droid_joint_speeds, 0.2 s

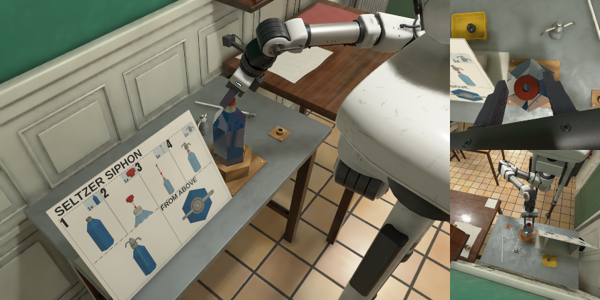R joints 79 107 -68 135 -80 70 39, 642 8 1040, 44 19 -88, 40 -92 1, 48. Torso joints 602. Base. Camera 72 531 1632, 52 -46 -72, -67 -74 -1

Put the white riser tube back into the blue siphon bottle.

[0.04, 0.03, 0.20, -0.10, 0.18, 0.09, -0.09, 0.57, 0.000, 0.000, 0.000, 0.00]
